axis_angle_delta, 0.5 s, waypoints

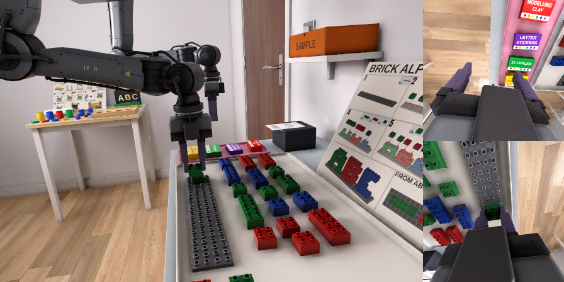R 265 -215 826, 0 0 -100, -99 -13 0, 30. L 319 140 880, 0 0 -100, 0 -100 0, 94. Base. Camera 323 -821 1062, -2 96 -28, 100 0 -7

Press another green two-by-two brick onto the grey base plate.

right position: 1.2 -3.9 -2.4; rotation: -0.07 0.19 -0.98 0.8; gripper: 1.6
left position: 0.0 0.0 0.0
base: 0.0 0.0 0.0
